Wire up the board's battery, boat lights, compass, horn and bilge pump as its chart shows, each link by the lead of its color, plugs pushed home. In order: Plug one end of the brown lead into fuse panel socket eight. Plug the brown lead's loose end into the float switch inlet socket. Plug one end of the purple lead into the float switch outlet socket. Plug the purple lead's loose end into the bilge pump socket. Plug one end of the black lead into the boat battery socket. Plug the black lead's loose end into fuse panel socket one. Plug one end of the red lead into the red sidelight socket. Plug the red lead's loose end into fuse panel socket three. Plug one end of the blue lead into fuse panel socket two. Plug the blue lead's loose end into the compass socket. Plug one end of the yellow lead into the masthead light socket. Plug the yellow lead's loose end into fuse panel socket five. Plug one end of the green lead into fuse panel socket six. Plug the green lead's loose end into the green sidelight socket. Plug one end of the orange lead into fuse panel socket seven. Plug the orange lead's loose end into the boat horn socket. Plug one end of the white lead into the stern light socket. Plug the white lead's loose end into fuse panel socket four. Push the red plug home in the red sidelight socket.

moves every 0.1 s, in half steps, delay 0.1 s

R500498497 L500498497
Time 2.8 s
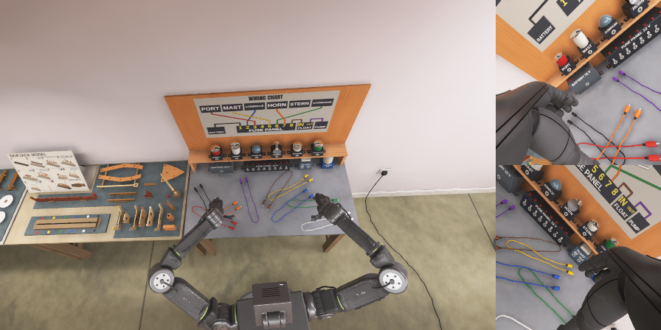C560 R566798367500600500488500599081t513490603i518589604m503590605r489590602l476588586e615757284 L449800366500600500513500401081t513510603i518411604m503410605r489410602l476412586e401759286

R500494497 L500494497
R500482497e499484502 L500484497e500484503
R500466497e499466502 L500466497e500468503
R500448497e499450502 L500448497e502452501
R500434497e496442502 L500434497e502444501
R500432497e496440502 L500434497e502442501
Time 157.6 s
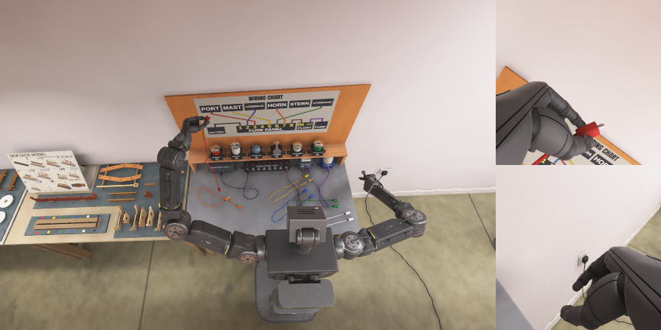C560 R652856435467581548591514539012t513522605i513557606m505536562r491533556l482533550e662782340 L449685414585518550551499414003t513472605i513450606m506462553r492464547l482465543e417742332

hold
hold
hold
hold
hold
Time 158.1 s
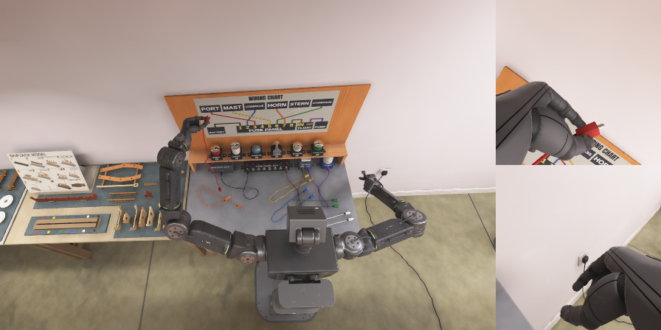C560 R652856435467581548591514539012t513522605i513557606m505536562r491533556l482533550e662782340 L449685414585518550551499414003t513472605i513450606m506462553r492464547l482465543e417742332

hold
hold
hold
hold
hold
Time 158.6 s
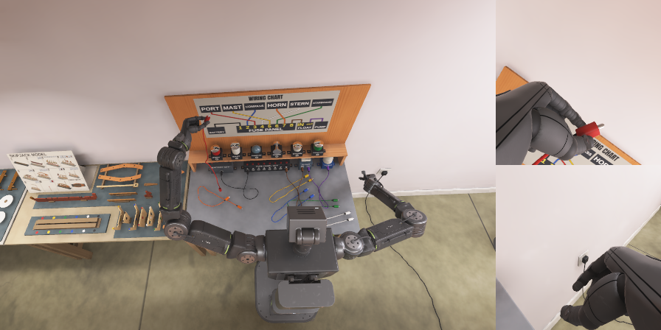C560 R652856435467581548591514539012t513522605i513557606m505536562r491533556l482533550e662782340 L449685414585518550551499414003t513472605i513450606m506462553r492464547l482465543e417742332

hold
hold
hold
hold
hold
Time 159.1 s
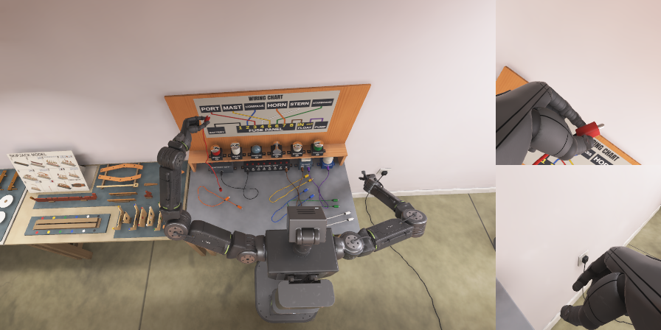C560 R652856435467581548591514539012t513522605i513557606m505536562r491533556l482533550e662782340 L449685414585518550551499414003t513472605i513450606m506462553r492464547l482465543e417742332

hold
hold
hold
hold
hold
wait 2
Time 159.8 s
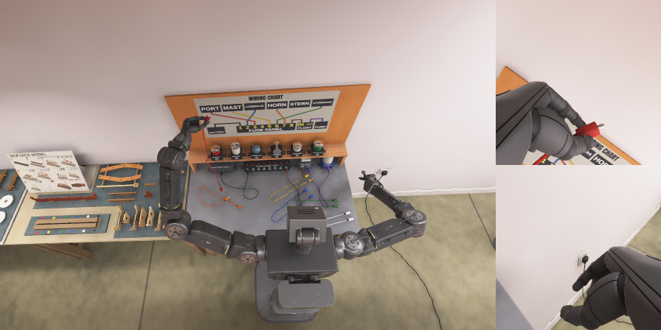C560 R652856435467581548591514539012t513522605i513557606m505536562r491533556l482533550e662782340 L449685414585518550551499414003t513472605i513450606m506462553r492464547l482465543e417742332

hold
hold
hold
L500500490
L497504483499500502500
L495510472497500505500
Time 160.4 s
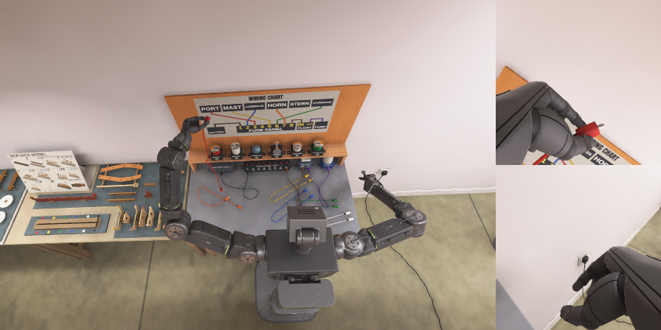C560 R652856435467581548591514539012t513522605i513557606m505536562r491533556l482533550e662782340 L449685414585518550551499414003t513472605i513450606m506462553r492464547l482465543e417742332

L495520465495500507500
L495532455496500509500
L493548448495500511500
L489566439494500513500t502487496i502513495
L488586433491500513500t502485495i502516494
